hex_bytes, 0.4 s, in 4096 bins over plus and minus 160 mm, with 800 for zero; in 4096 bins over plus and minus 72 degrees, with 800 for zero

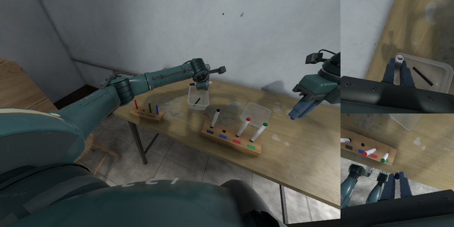R 386 273 266, 0 100 -1, 99 0 13, 12. L 195 368 586, 43 68 60, -12 70 -71, 13. Base. Camera 496, 0 72 70, 100 0 0

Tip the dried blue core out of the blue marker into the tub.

800800800800800800FFE6D57D69AE7D77B2A3AFF8800800800
